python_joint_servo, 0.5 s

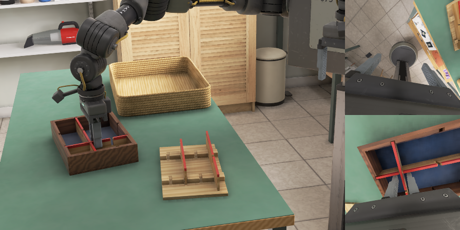R joints 100 33 -126 53 -70 24 -39, 636 -456 891, 0 0 -100, -50 -86 0, 24. L joints 127 18 -96 129 -71 31 -156, 372 106 1087, 0 0 -100, 0 -100 0, 110. Torso joints 706. Base. Camera 1557 595 1511, -71 -60 -37, -63 77 -4
right.servo_j([1.742, 0.580, -2.193, 0.918, -1.227, 0.425, -0.677])
right.gripper.move(0.024)
left.servo_j([2.214, 0.320, -1.668, 2.254, -1.246, 0.537, -2.718])
left.gripper.move(0.110)
torso.move(0.706)
base.move(0.000, 0.000, 0.000)

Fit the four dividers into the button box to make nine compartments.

right.servo_j([1.796, 0.587, -2.187, 0.956, -1.270, 0.427, -0.682])
left.servo_j([2.214, 0.321, -1.667, 2.256, -1.246, 0.536, -2.716])
